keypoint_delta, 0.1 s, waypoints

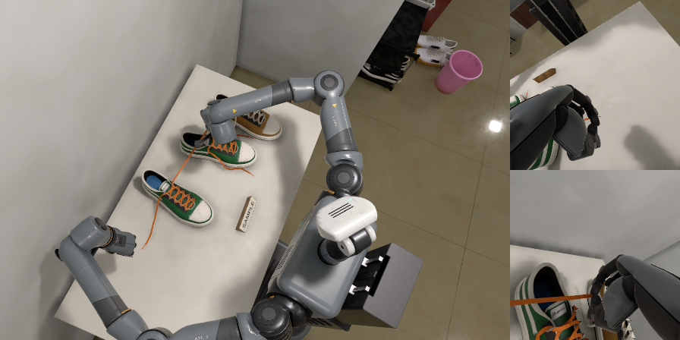R -18 1299 635, 8 99 10, -40 -6 92, 0, tips 18 38 108, 24 51 109, 6 45 63, -14 43 56. L -294 1298 185, -37 93 4, -93 -37 4, 0, tips 16 -41 107, 24 -51 109, 6 -44 69, -13 -41 61. Base. Camera 1452, 10 93 34, 99 -11 0

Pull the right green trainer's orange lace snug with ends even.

R544512437492501491498502492t501507497i499494496m500500500r500499500 L548472471496498501505502501t501510501i501489501m500500505r500501505 B500500500
